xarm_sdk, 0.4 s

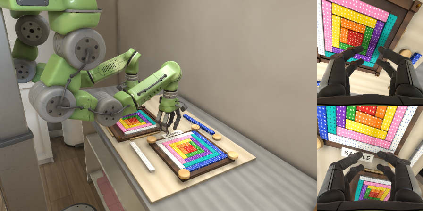R 444 -220 79, 0 -2 -100, -100 -8 0, 33, tips 18 -25 146, 18 24 146, -18 24 146, -18 -25 146. L 442 46 81, 0 0 -100, -8 100 0, 32, tips 18 25 146, 18 -23 146, -18 -23 146, -18 24 146. Base. Camera -198 -819 594, 63 65 -42, 74 -68 5
right.set_servo_cartesian([444.4, -219.8, 79.3, 179.9, -1.2, -85.7])
right.set_gripper_position(223)
right.move_thumb(18.4, -24.6, 146.2)
right.move_index(18.4, 24.5, 146.3)
right.move_middle(-18.4, 24.5, 146.3)
right.move_ring(-18.4, -25.0, 146.2)
left.set_servo_cartesian([442.3, 45.5, 81.1, -179.8, -0.2, -175.5])
left.set_gripper_position(218)
left.move_thumb(18.4, 24.8, 145.9)
left.move_index(18.4, -23.5, 145.6)
left.move_middle(-18.4, -23.2, 145.8)
left.move_ring(-18.4, 24.1, 145.7)
base.move(0.0, 0.0, 0.0)

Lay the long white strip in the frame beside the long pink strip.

right.set_servo_cartesian([336.1, -208.8, 77.8, 179.7, -2.6, -98.3])
right.set_gripper_position(221)
right.move_thumb(18.4, -24.6, 146.1)
right.move_index(18.4, 24.3, 146.2)
right.move_middle(-18.4, 24.0, 146.2)
right.move_ring(-18.4, -25.1, 146.1)
left.set_servo_cartesian([482.4, 172.7, 81.8, -180.1, -0.4, -187.3])
left.set_gripper_position(225)
left.move_thumb(18.4, 24.6, 147.1)
left.move_index(18.4, -24.9, 146.5)
left.move_middle(-18.4, -24.5, 146.8)
left.move_ring(-18.4, 25.5, 146.6)
